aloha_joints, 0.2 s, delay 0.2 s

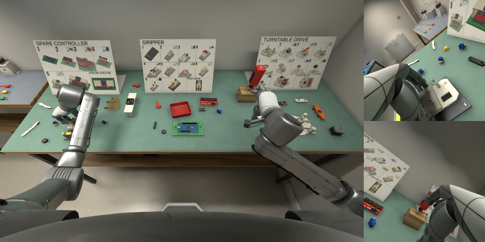R joints 4 49 -34 134 -18 -71 69, 550 -306 1042, 49 -8 -87, 86 -14 50, 104, tips 9 -10 133, 25 112 135, 6 113 135, -11 113 131. L joints 19 24 3 82 -15 -100 81, 571 559 891, -2 0 -100, -2 -100 0, 53, tips 12 -10 134, 26 -79 135, 7 -79 135, -11 -47 60. Torso joints 843. Base. Head 0 55. Camera 126 0 1530, 57 0 -82, 0 -100 0
[0.340, 0.420, 0.049, 1.434, -0.256, -1.748, 1.411, 0.51, 0.012, -0.010, 0.134, 0.026, -0.079, 0.135, 0.007, -0.079, 0.135, -0.011, -0.047, 0.060, 0.076, 0.857, -0.587, 2.331, -0.314, -1.241, 1.198, 1.00, 0.009, -0.010, 0.133, 0.025, 0.112, 0.135, 0.006, 0.113, 0.135, -0.011, 0.113, 0.131, 0.843, 0.000, 0.000, 0.000, 0.001, 0.959]

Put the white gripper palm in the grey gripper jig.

[0.336, 0.416, 0.047, 1.434, -0.258, -1.744, 1.415, 0.36, 0.012, -0.032, 0.132, 0.025, -0.071, 0.134, 0.006, -0.069, 0.133, -0.011, -0.047, 0.060, 0.076, 0.857, -0.587, 2.331, -0.313, -1.242, 1.198, 1.00, 0.009, -0.010, 0.133, 0.025, 0.112, 0.135, 0.007, 0.113, 0.135, -0.011, 0.113, 0.131, 0.843, 0.000, 0.000, 0.000, 0.003, 0.959]
